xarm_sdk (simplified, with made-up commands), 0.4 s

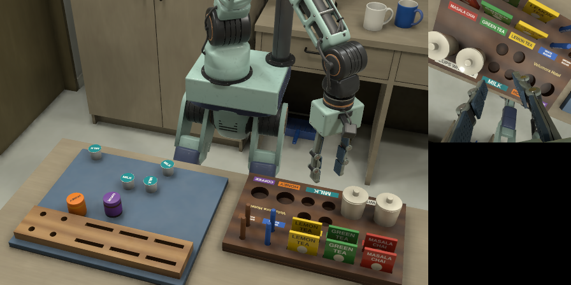R 380 338 144, 1 1 -100, 64 -77 0, 51. Base. Camera 1372 365 965, -76 -23 -61, -29 96 0
arm.set_servo_cartesian([380.0, 337.5, 144.2, 180.0, -0.9, 39.6])
arm.set_gripper_position(314)
base.move(0.0, 0.0, 0.0)

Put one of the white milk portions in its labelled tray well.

arm.set_servo_cartesian([375.9, 236.7, 149.8, 179.8, -0.5, 39.6])
